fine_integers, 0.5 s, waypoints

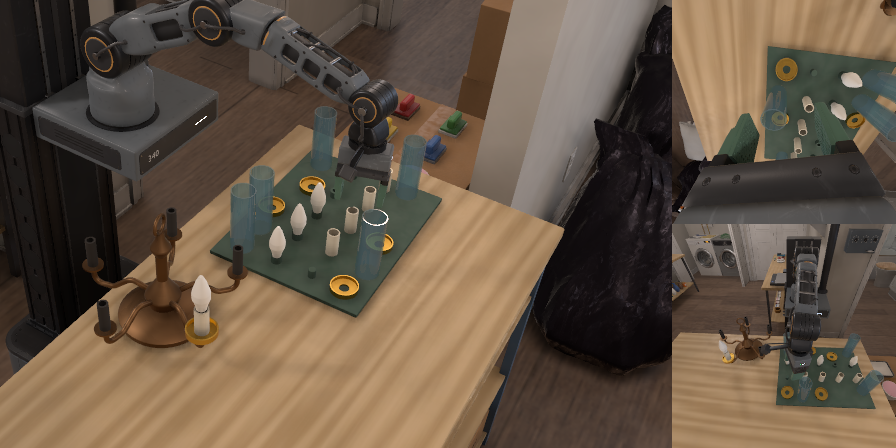R 671 -43 247, 4 -12 -99, -95 -32 0, 70. Base. Camera 1191 -1239 1259, -33 69 -64, 87 49 9
67138,-4263,24685,24867,-17943,1570,6957,0,0,0

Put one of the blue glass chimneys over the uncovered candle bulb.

69124,819,19229,26595,-15302,1850,6957,1,-1,1
